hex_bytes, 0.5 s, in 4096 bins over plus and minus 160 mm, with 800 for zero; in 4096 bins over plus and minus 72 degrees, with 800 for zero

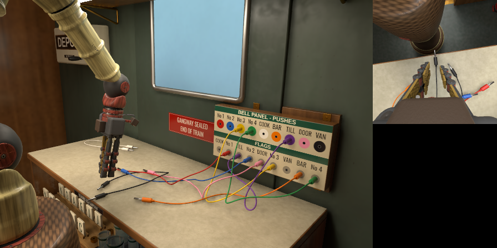R -264 386 881, -16 98 -13, -63 0 77, 28. Base. Camera 486, 0 25 97, 100 -1 0

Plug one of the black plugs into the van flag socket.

8088118A280D7FC7D3C8D800800800
